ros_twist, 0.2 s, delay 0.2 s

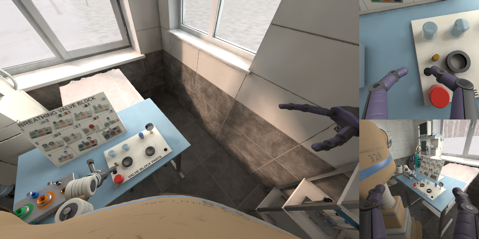R 301 -305 469, -1 98 -19, 99 -2 -12, 126, tips 0 -74 146, 0 74 147. L 238 401 67, 44 28 -85, 53 -85 0, 41, tips 0 29 146, 0 -29 146. Base. Camera 87 3 729, 62 4 -78, 7 -100 0

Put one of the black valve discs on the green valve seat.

right_twist: {linear: {x: 0.000, y: 0.002, z: 0.001}, angular: {x: 0.00, y: 0.00, z: 0.00}}
right_gripper: {position: 0.126}
right_thumb: {thumb_x: 0.000, thumb_y: 0.000, thumb_z: 0.000}
right_index: {index_x: 0.000, index_y: 0.000, index_z: 0.000}
left_twist: {linear: {x: 0.000, y: -0.002, z: -0.009}, angular: {x: 0.00, y: 0.00, z: 0.00}}
left_gripper: {position: 0.042}
left_thumb: {thumb_x: 0.000, thumb_y: 0.000, thumb_z: 0.000}
left_index: {index_x: 0.000, index_y: 0.000, index_z: 0.000}
cmd_vel: {linear: {x: 0.000, y: 0.000}, angular: {z: 0.00}}
